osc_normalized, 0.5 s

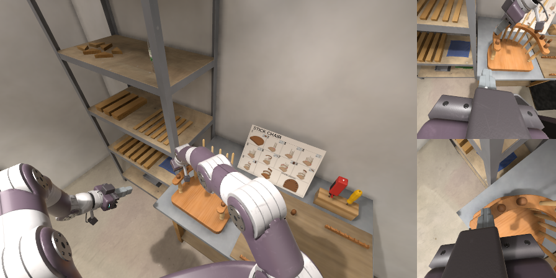R 639 -3 1007, 41 13 -90, 30 -95 0, 0. L 513 222 1072, 50 -65 -57, -81 -59 -3, 0. Base. Camera 26 -15 1773, 71 -16 -69, -22 -98 0

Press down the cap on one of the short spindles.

[0.147, -0.178, -0.117, -0.002, -0.006, -0.084, 1.00, -0.006, -0.002, 0.004, 0.000, 0.000, 0.000, 1.00, 0.000, 0.000, 0.000]
